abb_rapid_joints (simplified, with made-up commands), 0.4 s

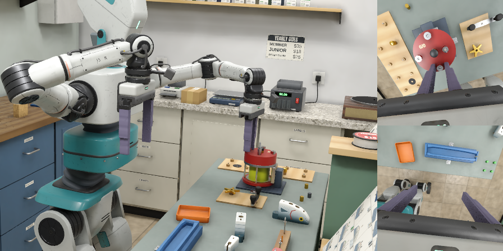R joints -23 109 54 118 120 -106 45, 320 -340 271, 0 0 -100, 0 -100 0, 128. L joints 104 44 -99 90 -80 91 -145, 505 246 140, 0 0 -100, -17 -98 0, 26. Torso joints 370. Base. Camera 877 -1585 654, -31 92 -23, 94 33 5
T_ROB_R: MoveAbsJ [-23.0,109.0,54.2,118.3,120.5,-106.3,45.1], v10, fine, tool0;
T_ROB_R: g_MoveTo 128.0;
T_ROB_L: MoveAbsJ [104.2,44.3,-98.9,89.9,-79.9,91.1,-145.0], v10, fine, tool0;
T_ROB_L: g_MoveTo 25.7;
Set_torso [369.7];
Set_base [0.0,0.0,0.0];

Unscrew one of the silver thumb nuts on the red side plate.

T_ROB_L: MoveAbsJ [104.4,44.3,-99.1,90.0,-79.9,91.1,-139.0], v10, fine, tool0;
T_ROB_L: g_MoveTo 7.7;
